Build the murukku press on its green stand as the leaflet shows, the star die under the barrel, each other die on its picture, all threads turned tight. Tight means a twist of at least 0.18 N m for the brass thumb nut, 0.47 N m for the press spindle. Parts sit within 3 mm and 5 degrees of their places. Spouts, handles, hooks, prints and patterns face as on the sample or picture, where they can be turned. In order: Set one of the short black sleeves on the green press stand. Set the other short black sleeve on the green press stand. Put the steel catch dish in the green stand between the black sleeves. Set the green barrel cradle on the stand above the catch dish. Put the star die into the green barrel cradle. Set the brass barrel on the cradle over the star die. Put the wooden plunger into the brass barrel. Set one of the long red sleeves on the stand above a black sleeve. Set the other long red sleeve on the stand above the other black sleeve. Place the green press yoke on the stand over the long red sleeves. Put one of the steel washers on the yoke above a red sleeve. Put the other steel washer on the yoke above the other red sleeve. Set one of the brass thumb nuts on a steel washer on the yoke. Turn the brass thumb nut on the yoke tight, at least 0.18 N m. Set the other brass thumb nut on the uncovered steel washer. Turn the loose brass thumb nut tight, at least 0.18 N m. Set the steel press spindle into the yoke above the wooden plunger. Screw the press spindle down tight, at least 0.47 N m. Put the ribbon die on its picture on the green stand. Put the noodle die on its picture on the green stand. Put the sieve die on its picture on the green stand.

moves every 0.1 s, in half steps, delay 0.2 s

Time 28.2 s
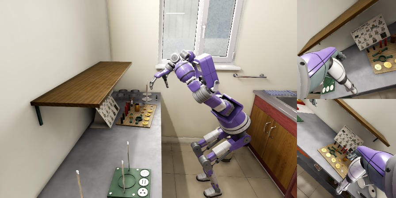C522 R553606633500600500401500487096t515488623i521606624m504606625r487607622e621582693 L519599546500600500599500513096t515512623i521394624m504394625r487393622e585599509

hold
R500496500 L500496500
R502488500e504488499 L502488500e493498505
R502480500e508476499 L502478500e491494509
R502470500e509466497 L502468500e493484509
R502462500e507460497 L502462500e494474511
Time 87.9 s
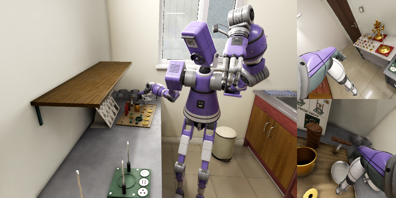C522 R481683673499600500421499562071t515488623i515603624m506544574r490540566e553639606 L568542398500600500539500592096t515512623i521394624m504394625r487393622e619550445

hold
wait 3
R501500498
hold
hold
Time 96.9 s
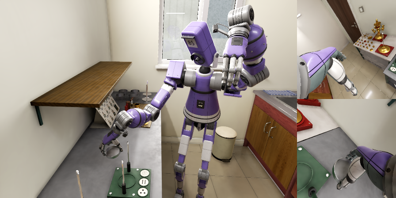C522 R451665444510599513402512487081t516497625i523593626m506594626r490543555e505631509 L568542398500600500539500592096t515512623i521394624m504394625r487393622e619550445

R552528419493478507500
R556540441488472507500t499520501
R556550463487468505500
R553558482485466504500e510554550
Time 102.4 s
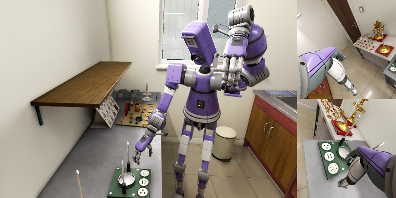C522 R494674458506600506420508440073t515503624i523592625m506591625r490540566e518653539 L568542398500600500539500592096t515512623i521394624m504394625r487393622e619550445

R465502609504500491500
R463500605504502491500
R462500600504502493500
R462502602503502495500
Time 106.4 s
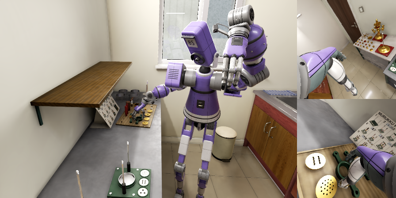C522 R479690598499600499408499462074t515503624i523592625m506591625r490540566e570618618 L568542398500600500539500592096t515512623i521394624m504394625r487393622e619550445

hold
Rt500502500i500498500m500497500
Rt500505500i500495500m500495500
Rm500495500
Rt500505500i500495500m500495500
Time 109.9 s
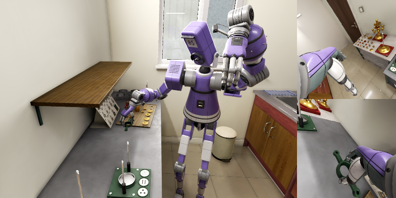C522 R461666527504600498414502448056t515511624i524582625m506583625r489543556e520636602 L568542398500600500539500592096t515512623i521394624m504394625r487393622e619550445

R501460402499498502500
R504458401
R505460402499498502500
R507460401
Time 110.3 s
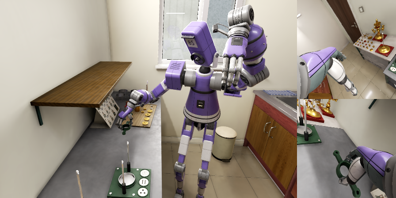C522 R461659508503600498415502447056t515511624i524582625m506583625r489543556e503636586 L568542398500600500539500592096t515512623i521394624m504394625r487393622e619550445

R509458405499498502500
R510454403
R510450406496498502500
R512444404
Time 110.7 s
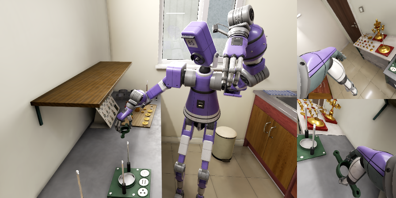C522 R463650487502600498415501447056t515511624i524582625m506583625r489543556e490633566 L568542398500600500539500592096t515512623i521394624m504394625r487393622e619550445

R513446405499500502500
R512446404499500502500
R512450404498498503500
R514454401
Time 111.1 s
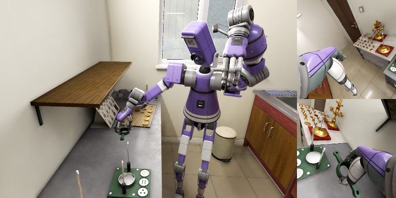C522 R466638463501600498416500446056t515511624i524582625m506583625r489543556e486629542 L568542398500600500539500592096t515512623i521394624m504394625r487393622e619550445

R517468400499500502500
R518482401501500503500
R519500404501502503500
R518514413
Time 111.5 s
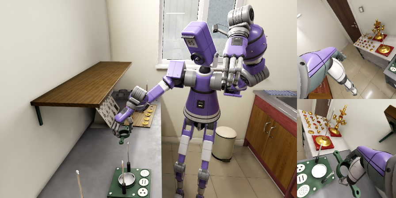C522 R469631444500600498416499446056t515511624i524582625m506583625r489543556e490623519 L568542398500600500539500592096t515512623i521394624m504394625r487393622e619550445

R512524438500502500500
R507526464
R503516485
hold
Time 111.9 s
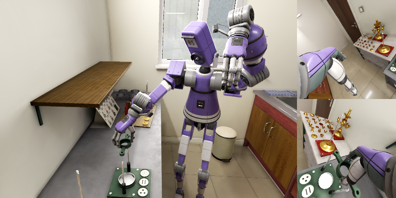C522 R472635427499600500415499447056t515511624i524582625m506583625r489543556e496620508 L568542398500600500539500592096t515512623i521394624m504394625r487393622e619550445

hold
hold
hold
hold
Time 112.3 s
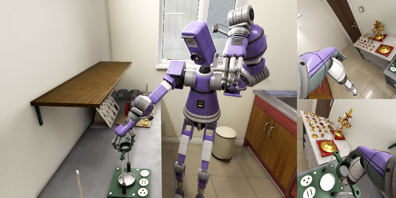C522 R472636427499600499415499447056t515511624i524582625m506583625r489543556e496621508 L568542398500600500539500592096t515512623i521394624m504394625r487393622e619550445

hold
R499498502
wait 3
R501508498502500501500
R501518498503498502500
R501518498
R501514498
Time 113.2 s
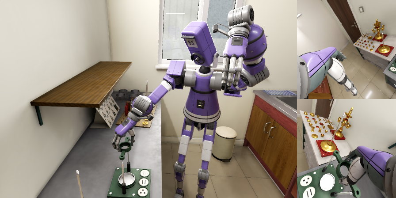C522 R472637427499600500415499447056t515511624i524582625m506583625r489543556e496621509 L568542398500600500539500592096t515512623i521394624m504394625r487393622e619550445

R501512498
R502510501
hold
R500500500
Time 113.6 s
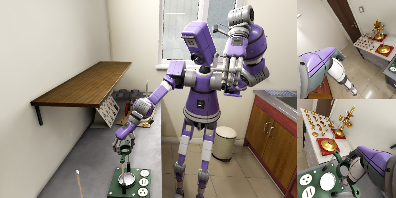C522 R472641427498600500415499447056t515511624i524582625m506583625r489543556e497623509 L568542398500600500539500592096t515512623i521394624m504394625r487393622e619550445

hold
hold
R500518500
R500538500
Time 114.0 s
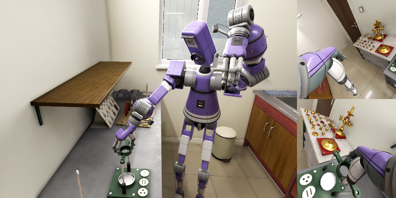C522 R472642427498600500415498447056t515511624i524582625m506583625r489543556e497623509 L568542398500600500539500592096t515512623i521394624m504394625r487393622e619550445

R500556500
R500564500
R502570501
R500568500
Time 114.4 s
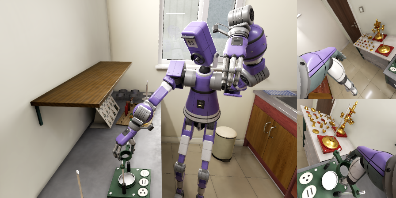C522 R472655427498600501415499447056t515511624i524582625m506583625r489543556e498627512 L568542398500600500539500592096t515512623i521394624m504394625r487393622e619550445

R499570502
R499566502e507516512
R500552500
R500540500
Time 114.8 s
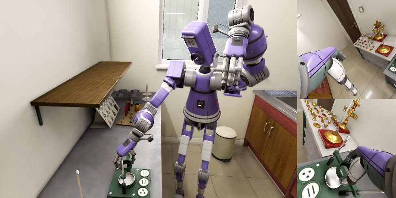C522 R472668427498600501415499447056t515511624i524582625m506583625r489543556e501632514 L568542398500600500539500592096t515512623i521394624m504394625r487393622e619550445

R500526500
R500516500
hold
hold
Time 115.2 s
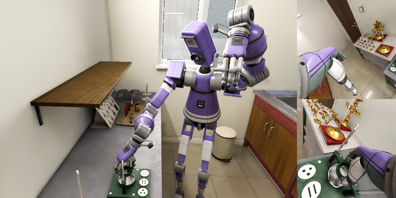C522 R472675427498600500415499447056t515511624i524582625m506583625r489543556e502633515 L568542398500600500539500592096t515512623i521394624m504394625r487393622e619550445

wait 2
R500500500t500523497i499488499m501487497
Rt500508500i500496500m500496500
Rt500499500i500501500m500501500
Rt500499500
